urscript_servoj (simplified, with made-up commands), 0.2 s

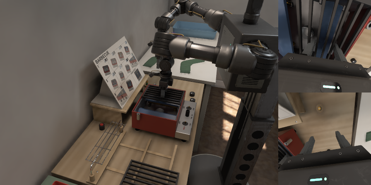R joints 106 50 -122 118 -68 0 -13, 450 -351 192, 0 0 -100, -21 -98 0, 70. L joints 94 -12 -116 95 -63 2 5, 410 -56 130, 0 0 -100, -22 -98 0, 59. Torso joints 801. Base. Camera 446 1085 859, 8 -84 -53, -99 -11 2
right: servoj([1.8551, 0.8694, -2.1296, 2.0534, -1.1869, 0.0057, -0.2260])
right: rq_move(92)
left: servoj([1.6467, -0.2131, -2.0205, 1.6624, -1.1004, 0.0316, 0.0788])
left: rq_move(118)
set_torso([0.801])
set_base([0.000, 0.000, 0.0000])

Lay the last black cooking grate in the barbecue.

right: servoj([1.8556, 0.8695, -2.1295, 2.0543, -1.1874, 0.0058, -0.2252])
left: servoj([1.6532, -0.2097, -2.0148, 1.6728, -1.1045, 0.0336, 0.0851])
left: rq_move(100)
set_base([0.000, 0.000, 0.0002])
